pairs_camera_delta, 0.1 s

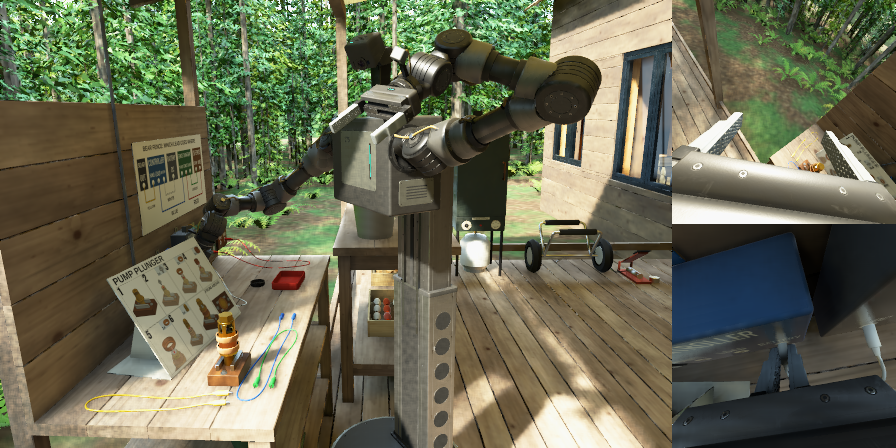R -536 174 1737, -51 83 23, 8 -23 97, 11. L 37 -173 890, -71 61 -35, -62 -30 73, 110. Base. Camera 1471, -3 -97 -23

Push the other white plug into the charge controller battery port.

R: position x=+4 y=+7 z=+1 rotation rx=-0.2 ry=-0.1 rz=-0.4 grip=-11 | L: position x=-3 y=+0 z=+0 rotation rx=+0.0 ry=+0.0 rz=-0.1 | base forward=+0 left=+0 turn_left=+0.0
